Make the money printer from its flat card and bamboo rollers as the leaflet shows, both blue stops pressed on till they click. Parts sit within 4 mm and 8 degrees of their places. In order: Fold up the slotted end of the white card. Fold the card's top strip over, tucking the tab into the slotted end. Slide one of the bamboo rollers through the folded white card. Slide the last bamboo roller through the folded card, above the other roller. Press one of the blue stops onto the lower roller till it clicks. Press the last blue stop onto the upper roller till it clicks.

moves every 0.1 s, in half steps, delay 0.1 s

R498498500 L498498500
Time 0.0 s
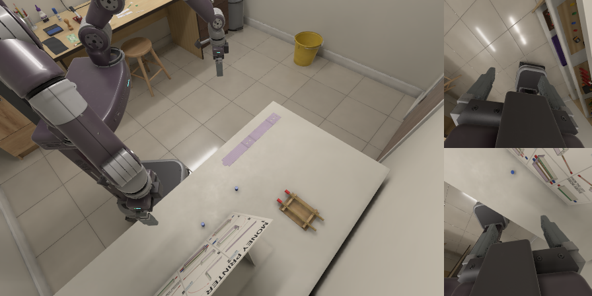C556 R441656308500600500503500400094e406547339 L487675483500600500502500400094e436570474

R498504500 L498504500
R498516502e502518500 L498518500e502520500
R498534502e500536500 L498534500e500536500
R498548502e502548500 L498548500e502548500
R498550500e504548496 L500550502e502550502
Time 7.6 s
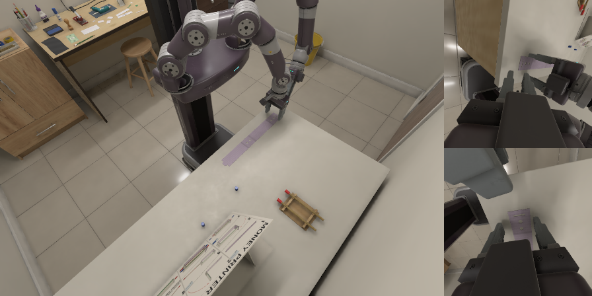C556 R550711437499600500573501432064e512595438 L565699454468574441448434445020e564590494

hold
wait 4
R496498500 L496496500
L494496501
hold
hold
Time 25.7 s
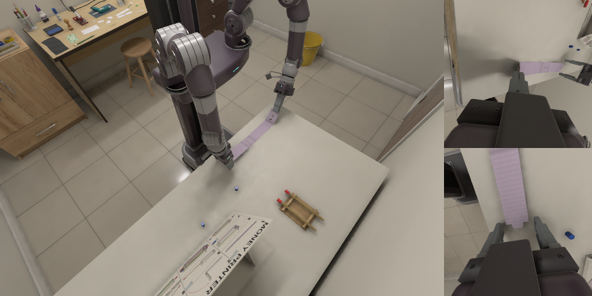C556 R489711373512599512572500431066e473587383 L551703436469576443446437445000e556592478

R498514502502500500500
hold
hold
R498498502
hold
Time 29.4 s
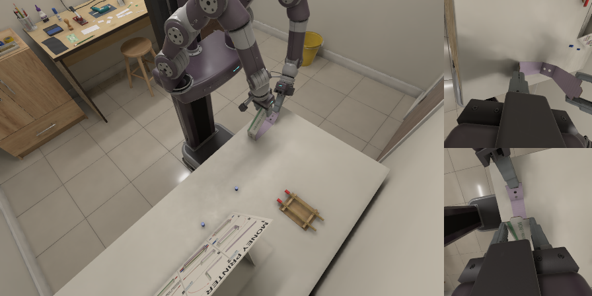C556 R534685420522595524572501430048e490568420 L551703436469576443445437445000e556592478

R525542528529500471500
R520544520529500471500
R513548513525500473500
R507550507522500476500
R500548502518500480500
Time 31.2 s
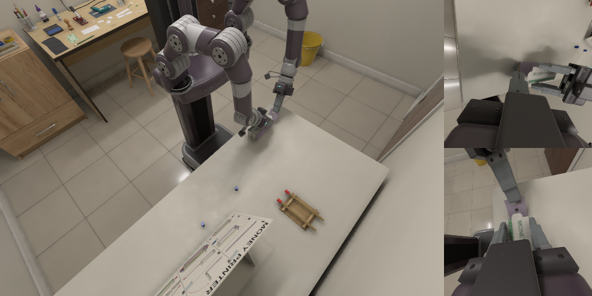C556 R539704425551568553572500430047e497597403 L550703435475582449441445441000e553589476

R496492496e491506493 L489490489526500475500
Re500500498 L489490489526500475500e434474485
L487492489524500477500e442480482
L487494489522500478500e451482475
L489494489520500478500
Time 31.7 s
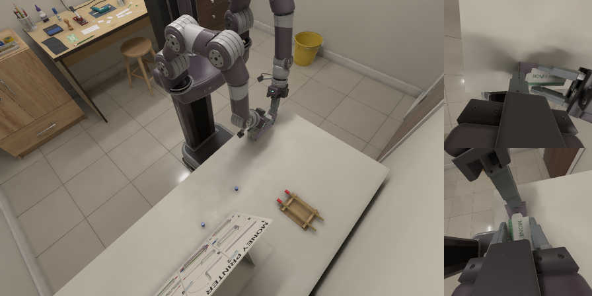C556 R539702425553565554571499430047e495598402 L548700432493594468433472431000e539581470

L491496493516500482500
L494496497509500489500
L496498498504500496500
R498498502502500500500
hold
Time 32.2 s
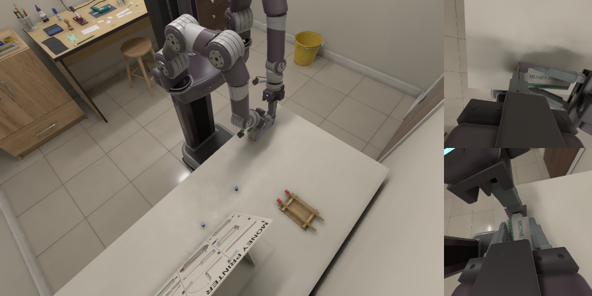C556 R539702425553565554572500430047e496597402 L546700431504597478431486429000e533579464

hold
hold
L500498502
hold
hold
hold
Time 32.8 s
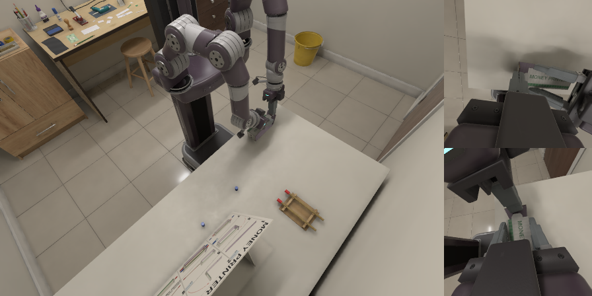C556 R539702425553565555572500430047e495598401 L546700431504597478431486429000e533579464

R500500502
R503500506498500502500
R505500508
R505500508
R505498508
R505498508
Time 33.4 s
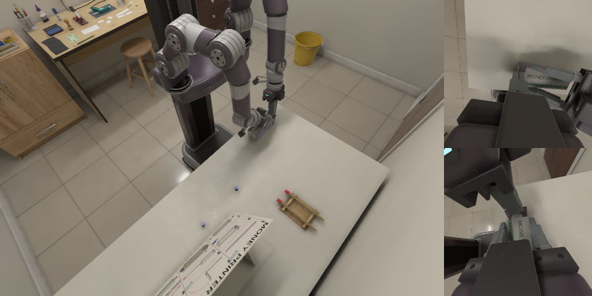C556 R540703426553566554572500430047e496598403 L546700431504597478431486429000e533579464

R505498508
R505498508
R505498508
R505498508
hold
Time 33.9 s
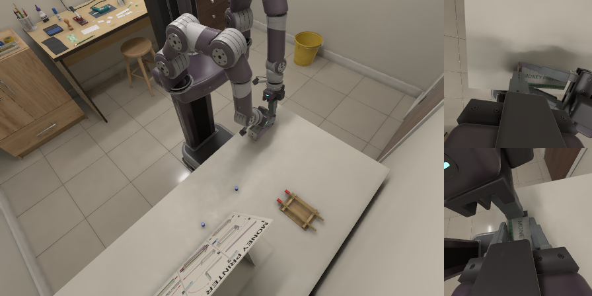C556 R541703427553566554572500430047e497598404 L546700431504597478431486429000e533579464

hold
hold
R500500502
R500500504e496504504
R503498506e495504507
R503498506e495504509
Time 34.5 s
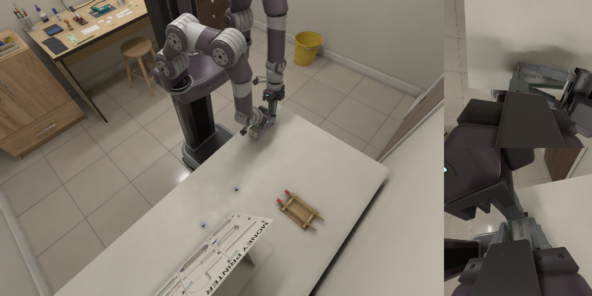C556 R542703428553566554572500430047e497598405 L546700431504597478431486429000e533579464

Re496502504
R500498504
hold
hold
R500498502500500500519 L498500498498500500518
hold
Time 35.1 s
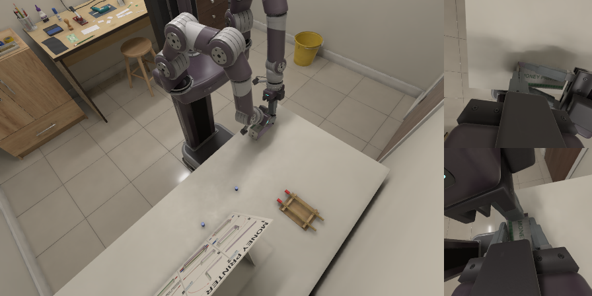C556 R542703428552566554572500430047e497598406 L546700431504597478431487429000e533578464

R498500500
R498500500
hold
hold
hold
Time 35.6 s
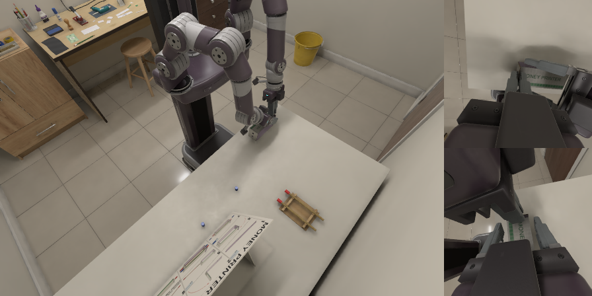C556 R542703428552566554572500430066e497598406 L546700431504597477431486429019e533579464

hold
hold
hold
L500498502
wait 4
R491484493 L498496502
R480466484 L498494502
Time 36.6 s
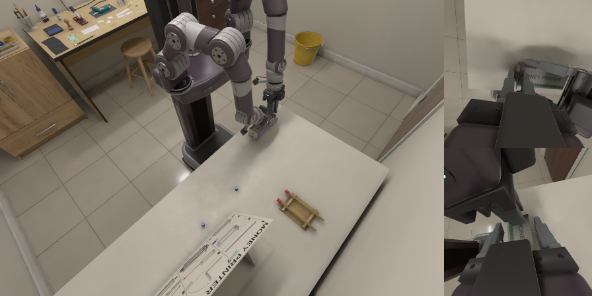C556 R542703428552566554572500430066e497598406 L546700431504597477431486429018e533579465

R467448469500504502500 L498492502
R453442457503512506500 L496492502
R439456440505528512500 L496490504
R428480431508542519500 L498486504
R422498426509550525500 L498486504
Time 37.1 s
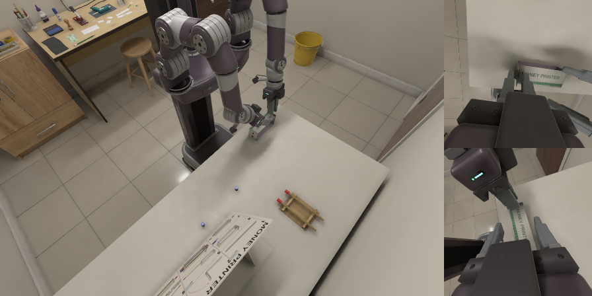C556 R531691417556568548561506421066e486587403 L546698431504597477431486429018e532577465

R420504424509554527500 L498486504
R418508424509556527500 L501484506
R416508425509558527500 L501484510
R416508425509558529500 L503484512
R416508425509558529500e453480475 L503486514
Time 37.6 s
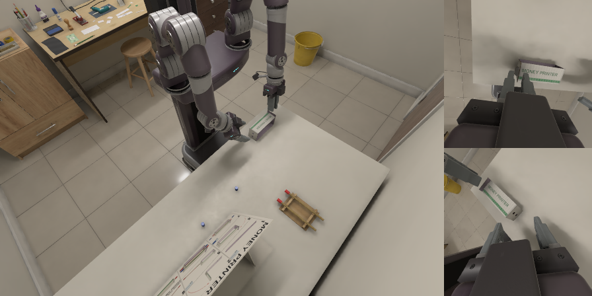C556 R510693397557578526513522403066e470581396 L546694433504597477431486429018e532573466

R416508425509556529500 L506492517
R414508425509556527500 L508496519
R412510425509558527500 L508498521
R412508427509558529500 L508498519
R412506425509558529500 L508498517
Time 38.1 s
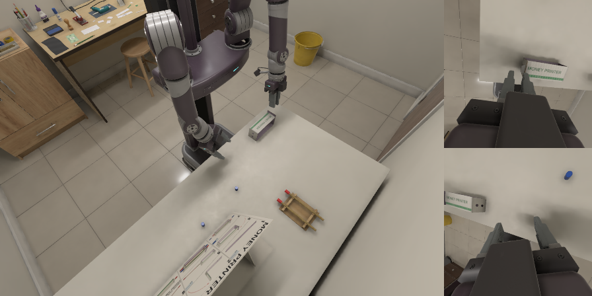C556 R488695378545589507459528413066e458577390 L548693437504597477431486429018e533572470

R412506425509558529500 L508500515
R410508427509558529500 L506500515
R408506427509558529500 L505498513
R410506429509558529500 L505498513
R410506429507556529500 L505498512
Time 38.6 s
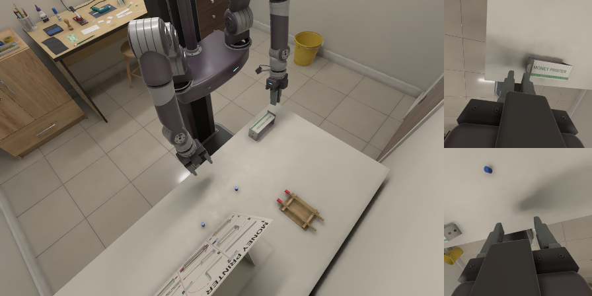C556 R466697358523597498417519448066e450575383 L550693440504597477431486429018e534572473

R417504434507554527500 L503500510
R421502440507550525500 L503500508
R437502454504540520500 L503498508
R456502468501526514500
R478500484501514508500 L501500506
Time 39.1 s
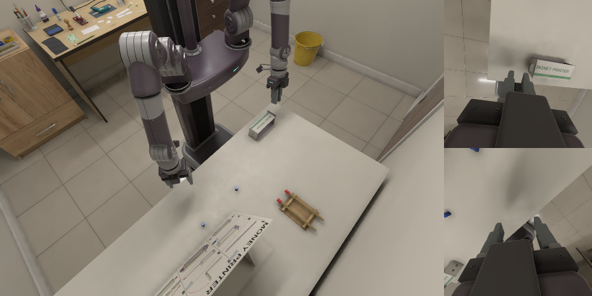C556 R447698343503600500401503487066e445579377 L551693442504597477431486429018e535571474

L500500504
hold
hold
hold
R498496502
L500498504
